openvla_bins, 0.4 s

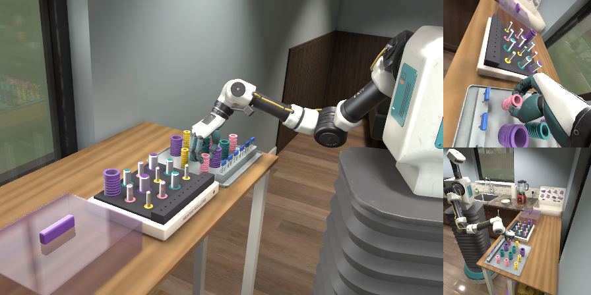R -51 31 1273, -8 91 40, -80 18 -57, 22, tips 15 29 124, 24 66 125, 6 65 125, -10 40 64, -21 39 57. Base. Camera 601, 7 -91 -40

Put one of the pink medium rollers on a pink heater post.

129 103 116 128 128 128 19 128 128 128 128 128 128 128 127 128 128 128 126 128 128 127 128 128 128
